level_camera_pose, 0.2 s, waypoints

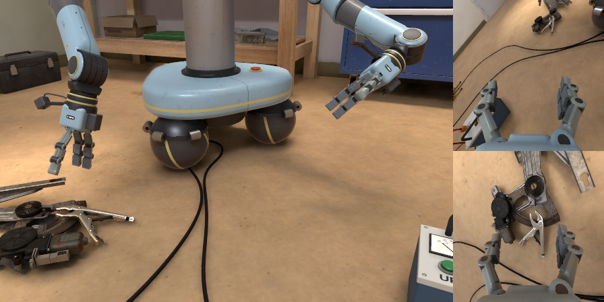R -365 360 725, -26 92 -28, 9 32 94, 97. L 257 238 775, -76 48 -45, -16 52 84, 104. Camera 502, -1 41 91, 100 2 0
R409590431474592472509532594097 L564559444424548455484552584104

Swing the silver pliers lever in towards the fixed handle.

R410597430472594480509523597090
